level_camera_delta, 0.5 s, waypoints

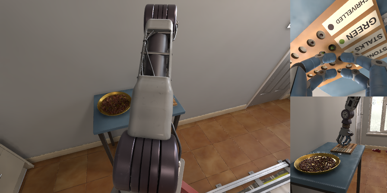R 91 669 733, 6 98 18, -95 0 32, 7, tips 18 -12 131, 18 12 130, -18 11 131, -18 -12 131. Head -69 42. Camera 707, 0 66 75, 100 0 0

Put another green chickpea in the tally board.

R310493483500451500499t500500500i500500501r500499500
